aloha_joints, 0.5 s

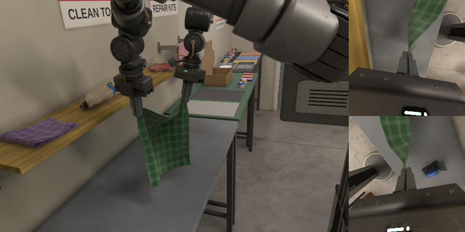R joints 118 18 -124 122 -47 -2 -60, 470 -102 319, 17 18 -97, 93 -35 10, 2. L joints 119 15 -127 102 -48 19 -100, 546 116 346, 7 -13 -99, -99 10 -9, 2. Torso joints 939. Base. Camera 128 759 637, 38 -84 -38, -92 -38 -8
[2.084, 0.264, -2.221, 1.774, -0.840, 0.326, -1.740, 0.02, 2.059, 0.307, -2.170, 2.137, -0.813, -0.027, -1.043, 0.02, 0.939, 0.000, 0.000, 0.000]

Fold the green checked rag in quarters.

[2.036, 0.296, -2.210, 1.774, -0.815, 0.276, -2.011, 0.00, 2.106, 0.259, -2.172, 2.123, -0.871, 0.060, -1.015, 0.00, 0.939, 0.000, 0.000, 0.000]
